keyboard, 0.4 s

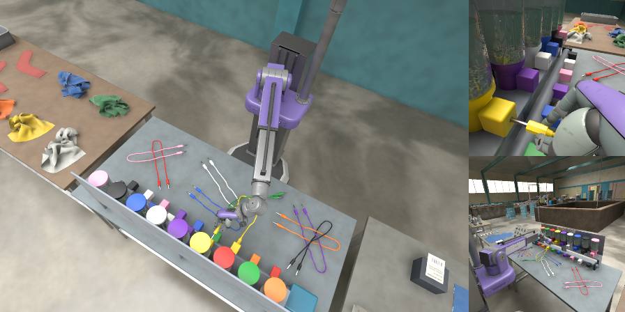R -3 1153 380, -29 84 -47, -86 -1 51, 0, tips 15 40 122, 15 64 123, 7 33 70, -8 29 63, -17 31 56. Base. Camera 1309, 5 83 56, 100 -6 0

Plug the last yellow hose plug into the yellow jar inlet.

> a1 s3
